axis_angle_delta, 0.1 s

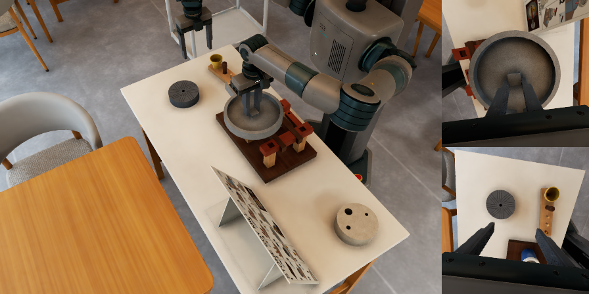R 529 -320 257, 0 0 -100, -100 0 0, 100. L 518 68 268, 1 0 -100, 100 -1 1, 30. Base. Camera 1015 804 1258, -27 -53 -81, -87 49 -4

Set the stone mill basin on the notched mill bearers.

right position: 0.0 0.0 0.0; rotation: -0.84 -0.54 0.02 0.1
left position: -6.0 0.8 -0.1; rotation: 0.13 0.83 0.55 0.9; gripper: 2.0
base: 0.0 0.0 0.0
